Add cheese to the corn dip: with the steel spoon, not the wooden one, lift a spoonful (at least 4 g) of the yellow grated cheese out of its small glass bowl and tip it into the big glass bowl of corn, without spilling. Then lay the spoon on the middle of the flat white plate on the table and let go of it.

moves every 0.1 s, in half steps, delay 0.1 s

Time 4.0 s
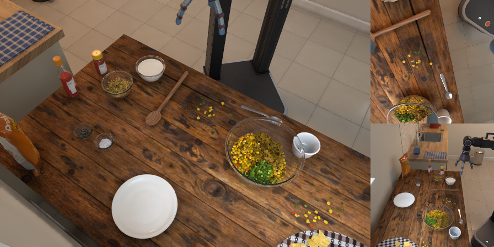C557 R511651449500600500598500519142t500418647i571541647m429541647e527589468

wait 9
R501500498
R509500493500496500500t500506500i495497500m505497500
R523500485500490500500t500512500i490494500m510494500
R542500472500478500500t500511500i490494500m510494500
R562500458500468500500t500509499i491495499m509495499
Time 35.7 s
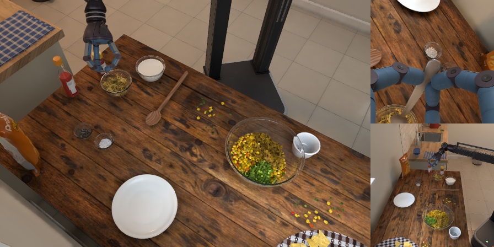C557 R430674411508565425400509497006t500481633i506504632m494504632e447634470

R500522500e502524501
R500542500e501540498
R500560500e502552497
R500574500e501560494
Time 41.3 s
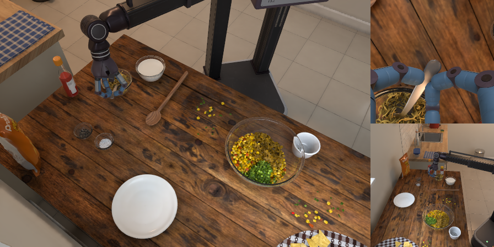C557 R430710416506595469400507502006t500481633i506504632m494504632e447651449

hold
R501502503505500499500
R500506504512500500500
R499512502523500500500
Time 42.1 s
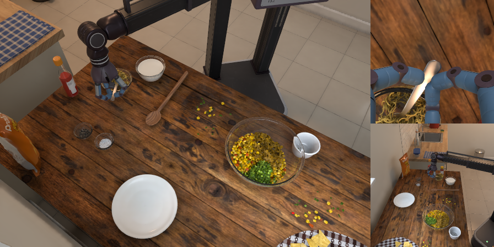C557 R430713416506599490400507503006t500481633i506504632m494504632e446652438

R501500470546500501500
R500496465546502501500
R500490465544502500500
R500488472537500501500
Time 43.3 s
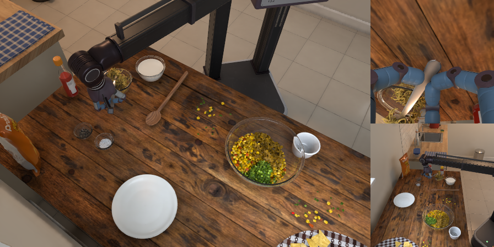C557 R430711409506596526400504506006t500481633i506504632m494504632e445651411

R500490500e500492500
R500474500e500476500
R500454500e501458498
R500438500e500446496
R500428500e500440493
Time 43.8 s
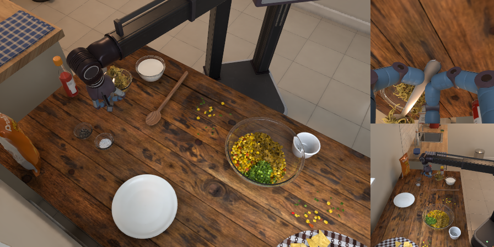C557 R430706409506596526400504506006t500481633i506504632m494504632e445646411

R500426500e500438493
R500432500e501438498
R500446500e502444504
hold
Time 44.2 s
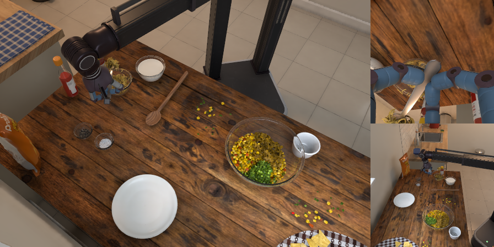C557 R430696409506596526400504506006t500481633i506504632m494504632e445636410

R500484500
hold
hold
R509498496
R521498489500498500500
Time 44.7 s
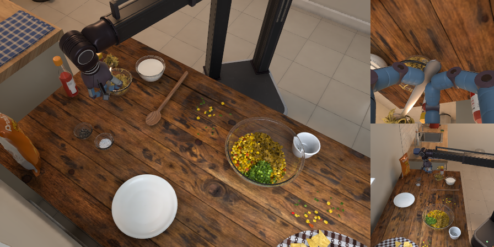C557 R430694409506596526400504506006t500481633i506504632m494504632e445634411

R542498476500494500500
R563500465500492500500
R587500451500488500500
R605500441500488500500
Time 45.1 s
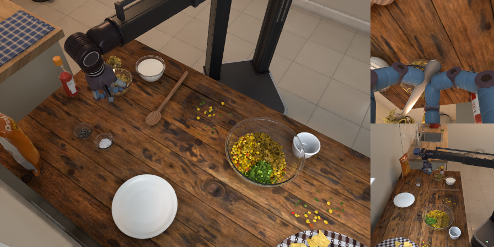C557 R437693406505597526400504503006t500481633i506504632m494504632e453634407

R615500436500486500500
R620500434501486498500
R621500432501484498500
R623500433501484498500
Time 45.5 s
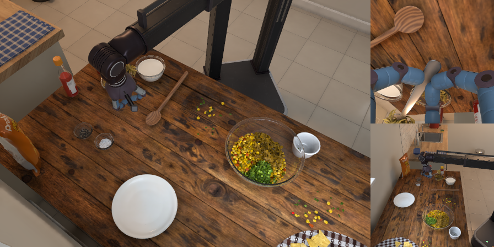C557 R454693396503596526400505495006t500481633i506504632m494504632e471634398

R623500433500484500500
R623500433500486500500
R622500435500486500500
R622500435501486498500
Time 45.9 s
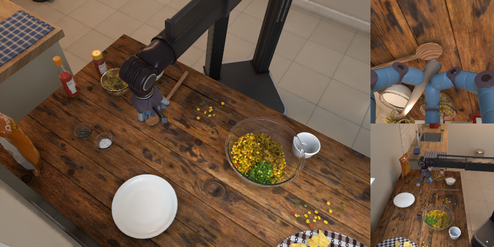C557 R474693385501596526401505487006t500481633i506504632m494504632e489634388

R622500435501484498500
R623500433499484497500
R625500434499484497500
R624500436500486500500
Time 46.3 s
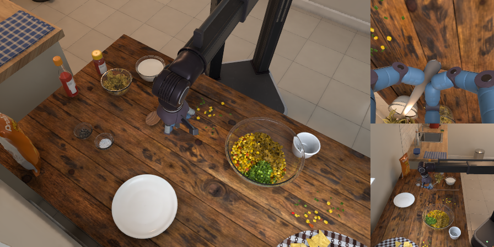C557 R493693375499596527403505478006t500481633i506504632m494504632e507634379

R624500436500486500500
R624500436500484500500
R624500436501484498500
R624500436501484498500
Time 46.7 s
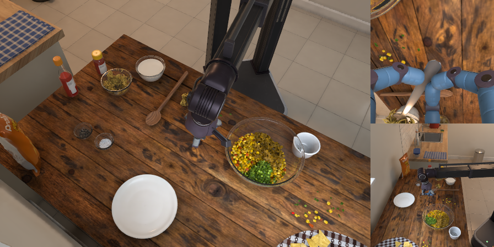C557 R512693365497596526405505470006t500481633i506504632m494504632e526634370

R624500436501484498500
R624500436501484498500
R624500436500486500500
R626500437500486500500
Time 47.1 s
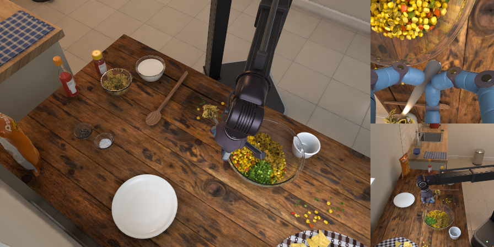C557 R532693354495596527408506462006t500481633i506504632m494504632e544634361

R626500437498486499500
R625500439499484497500
R625500439499484497500
R625500439499484497500
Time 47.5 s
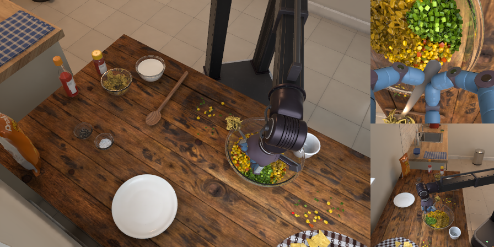C557 R551693344494596526411506455006t500481633i506504632m494504632e562634352

R625502439496484495500
R619506440491484492500
R602510449480486486500
R581512462471490478500
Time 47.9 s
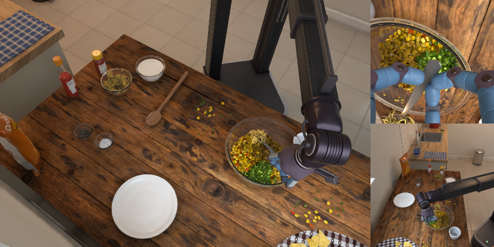C557 R571694335494597523416507447006t500481633i506504632m494504632e578634346

R550510478463494471500
R526504492461496468500
R505498503459498467500
R497490510459500467500
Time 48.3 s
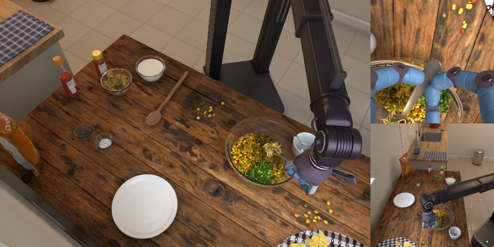C557 R579695330508600504419509442006t500481633i506504632m494504632e576634354

R488484516459500467500
R484476519458500468500
R480468523458500468500
R479462524461500468500
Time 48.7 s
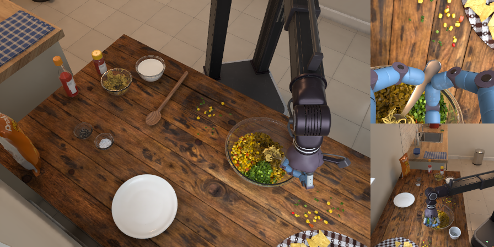C557 R578693332525595482421510440006t500481633i506504632m494504632e566634370

R476454528461500468500
R474448531461500468500
R472442535458502468500
R471436537458500468500
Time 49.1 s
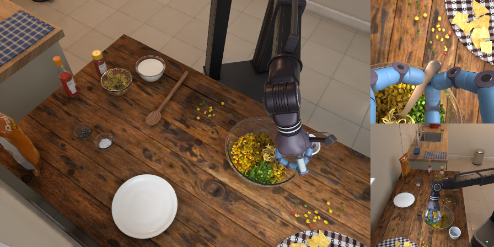C557 R575685336541583463423511437006t500481633i506504632m494504632e555634385

R470430538459500467500
R468426539459500467500
R466420542459500467500
R465416544459500467500
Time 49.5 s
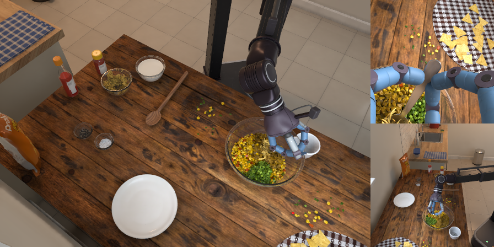C557 R571674341554565446424510435006t500481633i506504632m494504632e544634400

R462410545461500468500
R464406546461500468500
R461402547461500468500
R462400549458500468500
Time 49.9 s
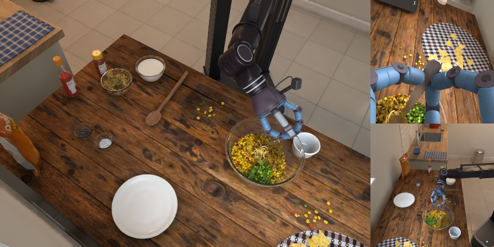C557 R565660348564541435426509433006t500481633i506504632m494504632e535634413

R462398549458500468500
R463400548460500469500
R466406542465500470500
R469418537469500474500
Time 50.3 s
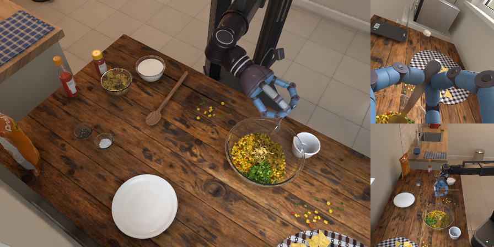C557 R560643356568515429427507432006t500481633i506504632m494504632e528634423

R476436528476500479500
R483454520483500485500
R491474511489500491500
hold
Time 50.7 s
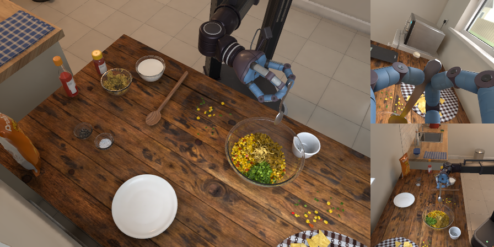C557 R556633360569498428428506431006t500481633i506504632m494504632e525634427

hold
R500498500
hold
hold
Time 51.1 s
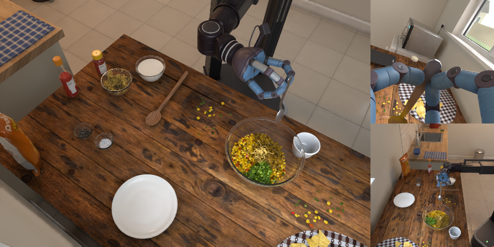C557 R555632360569496428428505431006t500481633i506504632m494504632e525634427

R500516500506500506500
R500538500514500511500
R497574505528500524500
R491608511541500533500
R482634522552500542500
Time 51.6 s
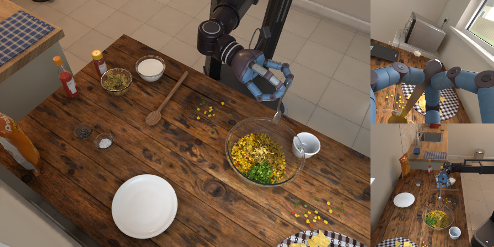C557 R555639361569507428428506431006t500481633i506504632m494504632e525634427

R474646531559500546500
R464648546561500550500
R455644557563496551500
R448636569562488553500
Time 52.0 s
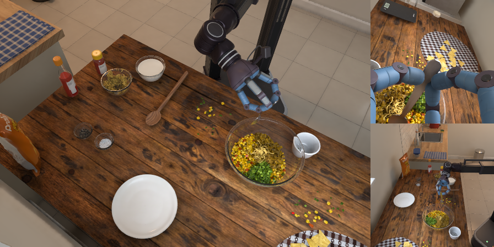C557 R551662366563545436426509433006t500481633i506504632m494504632e525634427

R438626577561480555500
R428614583559472558500
R415600585556466559500
R399584580553462559500
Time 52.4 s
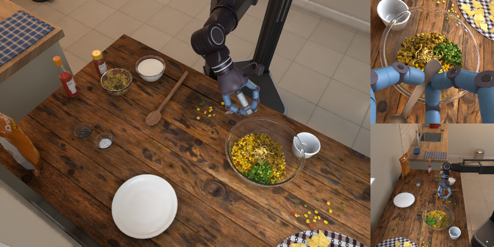C557 R541682379549578462431509429006t500481633i506504632m494504632e523634423

R385568572549458562500
R370552558544454563500
R360536540538448562500
R353520517532444561500
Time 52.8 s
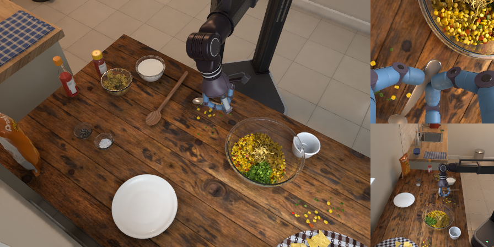C557 R523694391525597494445509417006t500481633i506504632m494504632e519634416

R349508492524438558500
R361500460515432549500
R381496430509424536500
R405496404504418521500
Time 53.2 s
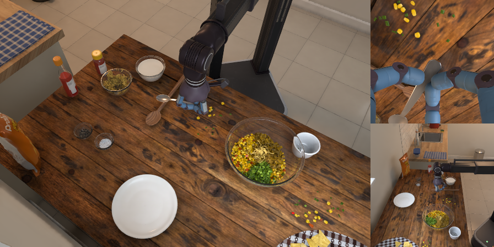C557 R499695390495599509473507404006t500481633i506504632m494504632e513634405

R424498390500414512500
R437498383500412504500
R445500381499412502500
R450500380499412502500
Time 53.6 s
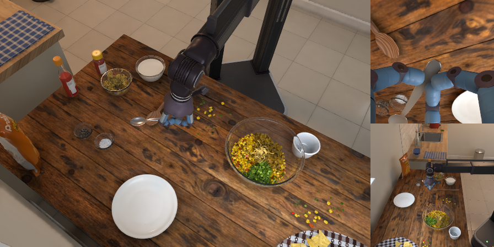C557 R486695373485599505518508402006t500481633i506504632m494504632e506634390

R454500377499412502500
R457500380499412502500
R462500380500414500500
R464500384500416500500
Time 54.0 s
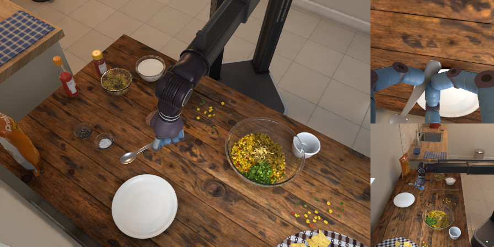C557 R479695354484599497562508422006t500481633i506504632m494504632e500634376

R469500391500420500500
R476500411499434502500
R486500438497450501500
R493500465
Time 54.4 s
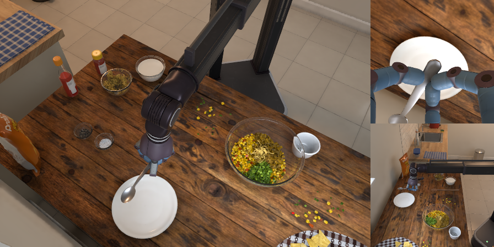C557 R474695337487599491588508453006t500481633i506504632m494504632e494634364

hold
hold
R500498500500498500500
hold
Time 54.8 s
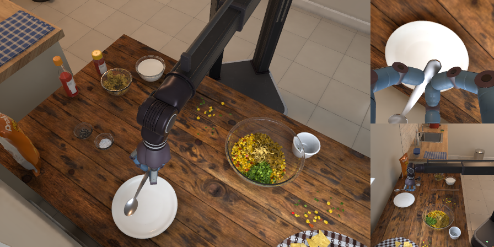C557 R473695334487599490592508461006t500481633i506504632m494504632e493634363

hold
R500500500
R500504500
R500514500e500516500
R500532500e500532500
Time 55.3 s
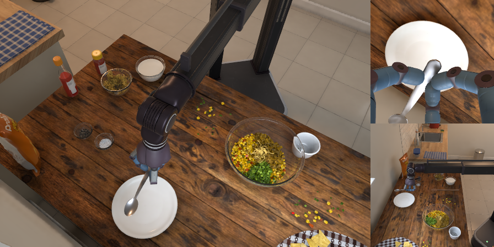C557 R473695334487599490592508461006t500481633i506504632m494504632e493635363

R500550500e500546500
R500566500e498558499
R500574500e497562498
R500574500e498562499
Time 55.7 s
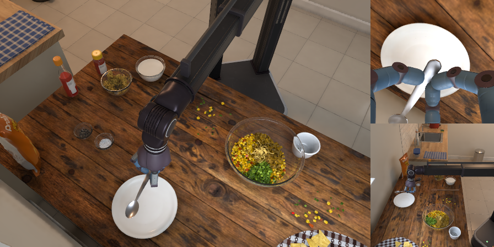C557 R473702334488599490592508461006t500481633i506504632m494504632e493643362

R500572500e498562499
R500574500e500562500
R500572500e500562500
R500572500e500562500
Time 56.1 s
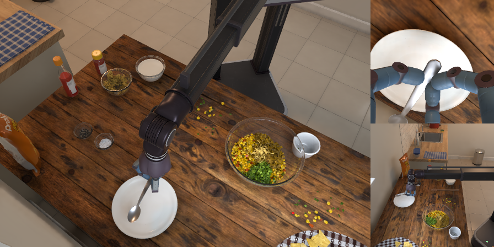C557 R473712334488599490592507461006t500481633i506504632m494504632e493653362

R500566500e502562501
R500554500e503556502
hold
hold
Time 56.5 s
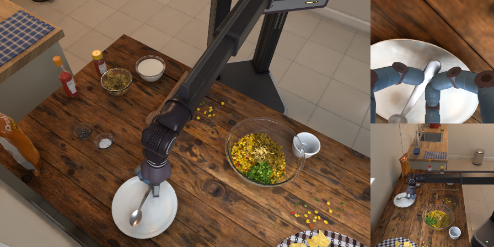C557 R473722334488599490592508461006t500481633i506504632m494504632e493662363

hold
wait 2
Rt500500499i502501499m498500499
Rt500494500i511506500m488506500
Rt500490500i518510501m482510501
